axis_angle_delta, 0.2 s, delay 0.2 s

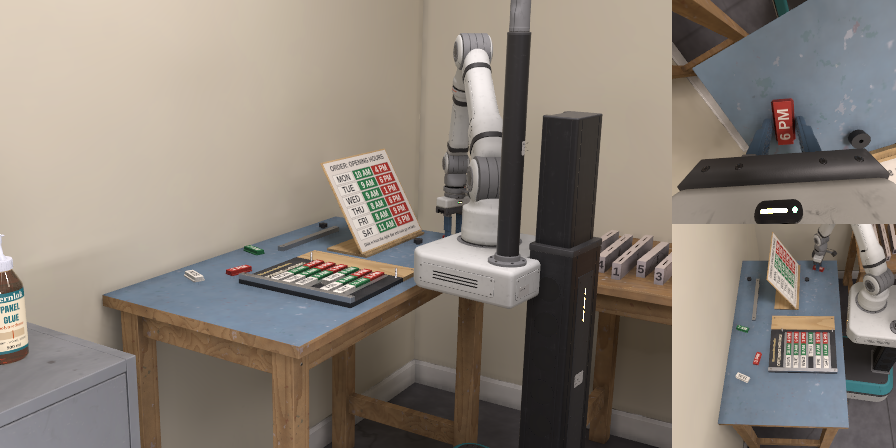R 359 -298 21, 0 0 -100, 23 97 0, 35. Base. Camera -1015 1860 669, 63 -74 -24, -76 -65 0

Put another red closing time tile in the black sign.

position: 0.0 0.0 0.1; rotation: -0.81 -0.49 0.31 0.1; gripper: 0.0
base: 0.0 0.0 0.0
